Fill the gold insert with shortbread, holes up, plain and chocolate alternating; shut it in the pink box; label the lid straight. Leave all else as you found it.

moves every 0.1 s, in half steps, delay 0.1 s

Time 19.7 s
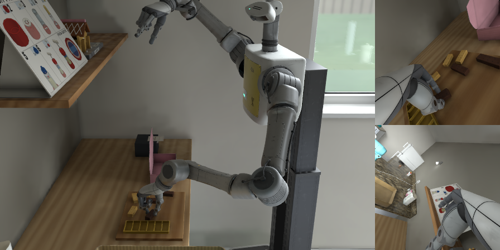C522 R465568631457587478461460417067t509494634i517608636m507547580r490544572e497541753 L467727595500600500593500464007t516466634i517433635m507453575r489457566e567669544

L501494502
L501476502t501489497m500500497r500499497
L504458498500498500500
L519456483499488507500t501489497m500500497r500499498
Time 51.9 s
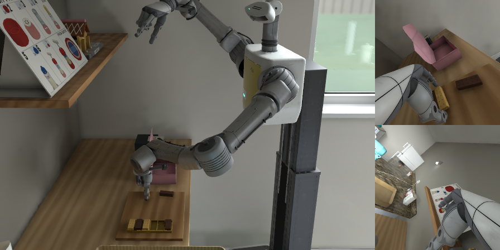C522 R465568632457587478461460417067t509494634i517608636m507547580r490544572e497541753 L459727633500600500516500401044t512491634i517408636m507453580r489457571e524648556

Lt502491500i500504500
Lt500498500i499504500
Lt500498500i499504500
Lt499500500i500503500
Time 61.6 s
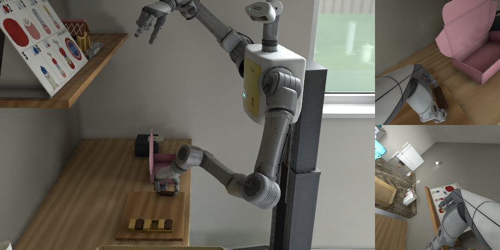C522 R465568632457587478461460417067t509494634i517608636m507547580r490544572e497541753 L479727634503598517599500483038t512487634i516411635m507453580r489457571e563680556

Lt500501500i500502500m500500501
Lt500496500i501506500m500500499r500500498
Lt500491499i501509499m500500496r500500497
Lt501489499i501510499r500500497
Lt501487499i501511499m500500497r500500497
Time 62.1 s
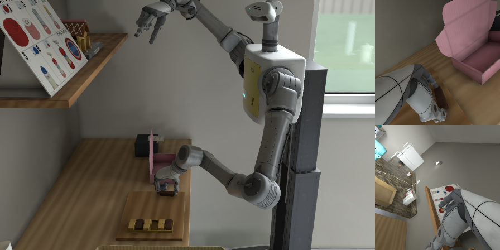C522 R465568632457587478461460417067t509494634i517608636m507547580r490544572e497541753 L479727634503598517599500483035t513486634i517416636m507453579r489457570e563680556

Lt501488499m500500497r500500497
Lt501488499m500500497r500500497
Lt500488499i500512498m500500497r500500497
L503494501t500488499m500500497r500499497
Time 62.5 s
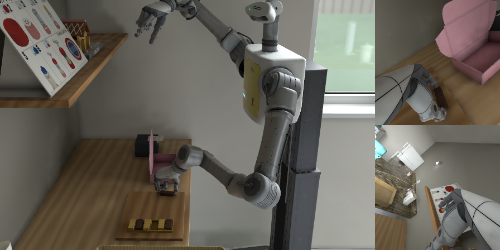C522 R465568632457587478461460417067t509494634i517608636m507547580r490544572e497541753 L479727634503598517599500483034t513485634i517416636m507453574r489457566e563680556

L503474501t501488498m500500497r500499497
L499454498500502500500t501488498m500500497r500499497
L495446478498514501500t500488499m500500497
L489448457495530502500t500488499m500499498r500499498
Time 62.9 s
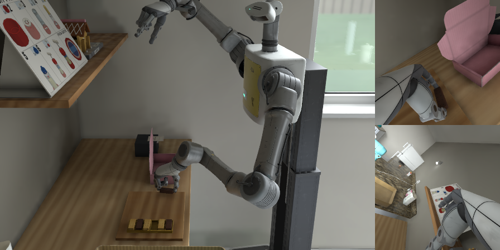C522 R465568632457587478461460417067t509494634i517608636m507547580r490544572e497541753 L479722634503598517598500483034t513485634i516416635m507452570r489456562e562679554

L484458435493546503500t500488499m500499498r499498499
L483470418491558504500t500488499i501511499
L485482412492562506500t500488499
L489492415492562506500t500488499
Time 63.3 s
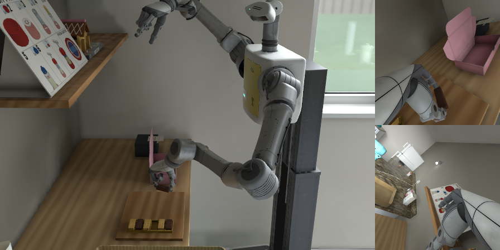C522 R465568631457587478461460417067t509494634i517608636m507547580r490544572e497541753 L476714620505599510588501452035t513485634i516417635m507451568r489454560e557658539

L489502417491560504500t500488499
L490508419489560505500t500488498
L490510419489562505500t500488498
L492512418489562505500t500488498
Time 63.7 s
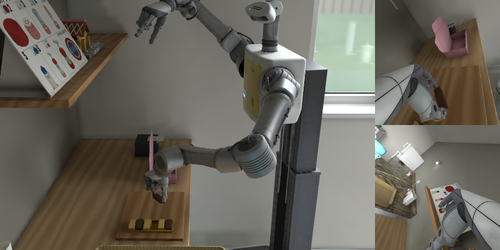C522 R465568631457587478461460417067t509494634i517608636m507547580r490544572e497541753 L474715602503600501558499418035t513485634i516416636m507451567r488453560e552634531

L493512420491560504500t500489499
L495512425491560504500t500489499
L496508441493550503500t500489499
L498506457495536502500t500488499
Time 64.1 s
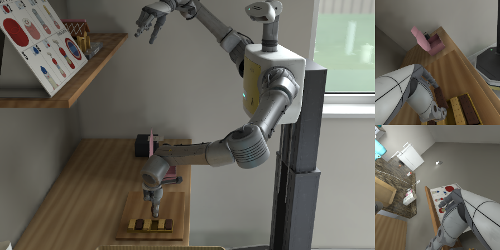C522 R465568631457587478461460417067t509494634i517608636m507547580r490544572e497541753 L471718584497600494516494401035t513485634i516416636m507451567r488453560e547629532

L499502478496518500500t500488499
L502500495497506499500t500488499
Lt500488499
Lt500488499
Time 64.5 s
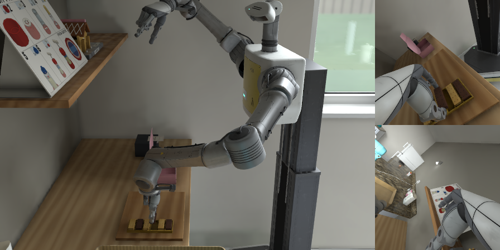C522 R465568631457587478461460417067t509494634i517608636m507547580r490544572e497541753 L471719578495600492499492400035t513485634i516416636m507451567r488453560e546630533

Lt500488499
Lt500488499
Lt500488499
Lt500488499
Lt500489498
Lt499489498
Lt499489499
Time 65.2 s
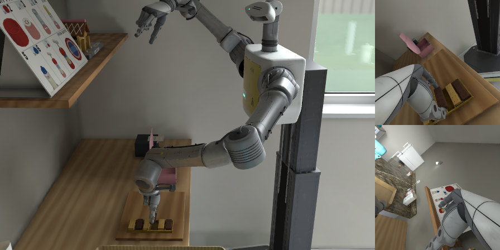C522 R465568631457587478461460417067t509494634i517608636m507547580r490544572e497541753 L471719578495600492499492400035t513485634i516416636m507451567r488453560e545630533

L503506501t499488499
L504514500t499488499
L505516502t499488499i502511498
L503516503t499488499
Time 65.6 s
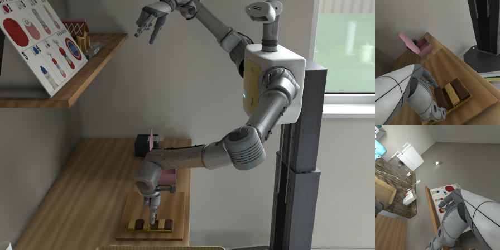C522 R465568631457587478461460417067t509494634i517608636m507547580r490544572e497541753 L471721577495600492499492400035t513485634i516416636m507451567r488453560e546631533

L502512504t499488499
L502508504t499488499
L501504508t499488499
L502500510503502501500t499488499
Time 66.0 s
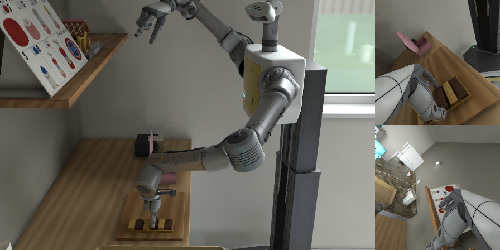C522 R465568631457587478461460417067t509494634i517608636m507547580r490544572e497541753 L471724578495600492499492400035t513485634i517417635m507451567r488453560e545633534

L502500504509500500500t499488499
L504502498515500500500t499488499
L507502497512500501500t499488499
L508500499506500499500t499491499i500508499
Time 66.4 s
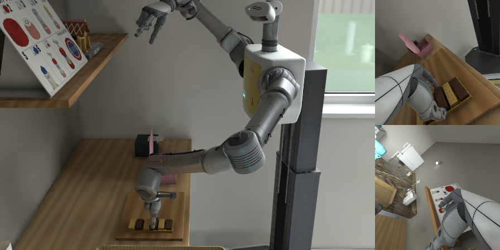C522 R465568632457587478461460417067t509494634i517608636m507547580r490544572e497541753 L472725578495600498499498400035t513485634i517417635m507451567r488453560e546635534

L504502500501500493500t500497500i500503500
L499504503501500487500t500501500i501500500
L499500503500500489500i501500500
Lt500501500i500499500
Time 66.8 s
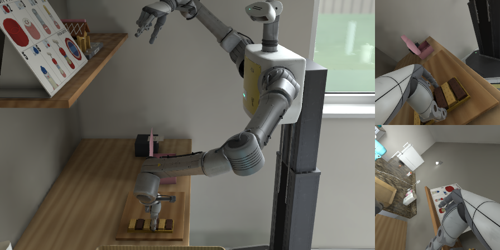C522 R465568631457587478461460417067t509494634i517608636m507547580r490544572e497541753 L472726578500600501499501400037t512486634i517416635m507451567r488453560e544636536

Li500499500
Lt500503500i500497500
Lt499504500i500493500m500501504r500501503
Li499494500m500501506r500501506
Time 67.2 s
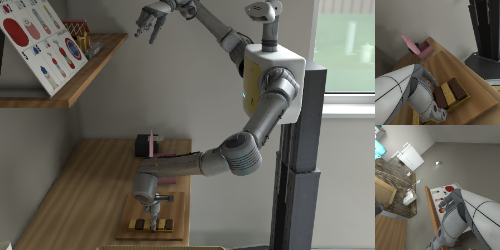C522 R465568631457587478461460417067t509494634i517608636m507547580r490544572e497541753 L472726578502600501499501400039t512488634i517414635m507451567r488453560e544636536

L500498504t500501500m500500506
Lm500500507r501501506
Lm500500506r501501505
L503498501t500501500i500502500m500501505r500502504
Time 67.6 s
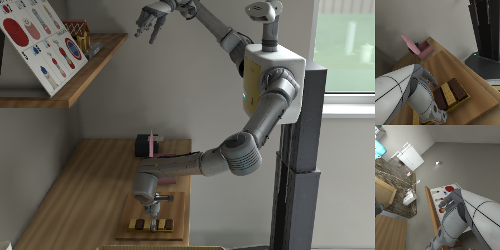C522 R465568631457587478461460417067t509494634i517608636m507547580r490544572e497541753 L472726578502600501499501400044t512491634i516408635m507452575r489455567e544636536

Lt500497500i500505500
Lt501494500i500505500
Lt501491500i500505500
Lt500502500i500502500
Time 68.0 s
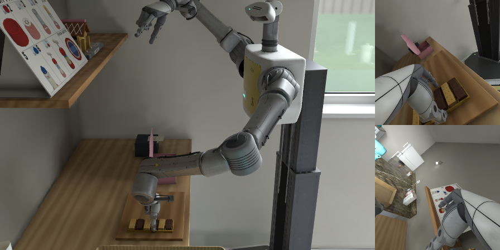C522 R465568631457587478461460417067t509494634i517608636m507547580r490544572e497541753 L472726578502600501499501400039t512488634i516412635m507453580r489457571e544637536

Lt499498500i500507500m500500499r500500499
Lt500495499i501509499m500500496r500500497
Lt500493499i501508499
Lt500492499i500508499m500500496r500500497
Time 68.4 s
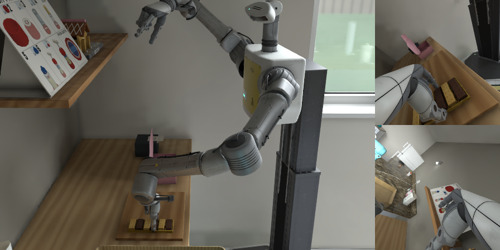C522 R465568631457587478461460417067t509494634i517608636m507547580r490544572e497541753 L472726578502600501499501400035t512487634i516417635m507453578r489457570e544637536

Lt500491499i500508499m500500497r500500497
Lt500491499m500500497r500500497
L502498504499500498500t500491499i501509499m500500497r500499497
L499496503496498486500t500491499m500500497r500499497
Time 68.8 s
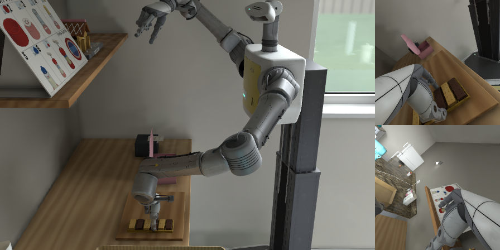C522 R465568631457587478461460417067t509494634i517608636m507547580r490544572e497541753 L472726578502600501499501400034t513486634i516417635m507453574r489457566e544637536

L495496502494498476500t500491499m500500497r500499497
L493498503494498472500t500492499m500500497r500499497e444506536
L493500503497500473500t500494500i501507500r500499499e441506539
L496498502499500483500t500498500i500502500m500500501r500500501
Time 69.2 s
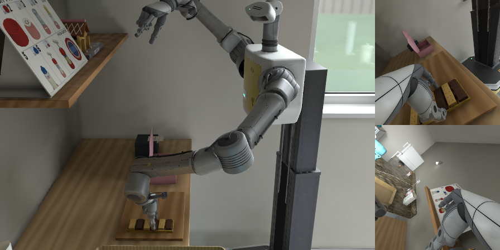C522 R465568631457587478461460417067t509494634i517608636m507547580r490544572e497541753 L472725578516599498500498400034t513486634i516417635m507453570r489455562e537637540

Lt500499500i500499500m500500502r500501502
Lt500500499
Lt500501500i500499500
Li500499500
